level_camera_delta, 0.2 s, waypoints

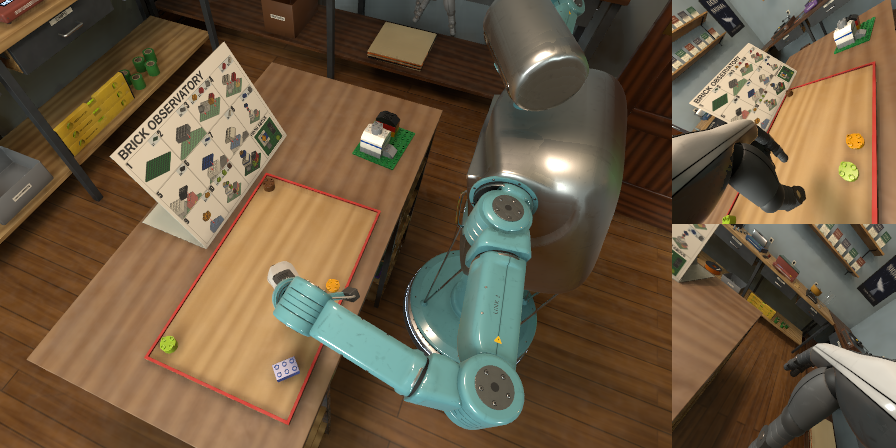R 290 684 1142, 0 100 0, -82 0 57, 96, tips 15 -12 123, 21 106 124, 4 106 125. L -82 772 334, 0 100 0, 50 0 -87, 25, tips 15 -19 124, 15 -75 125, 6 -43 74. Base. Camera 888, 1 83 55, 100 -1 0

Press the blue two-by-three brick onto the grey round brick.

R500500500500500500500 L490507444499507500499t499500500i500500500m500500500
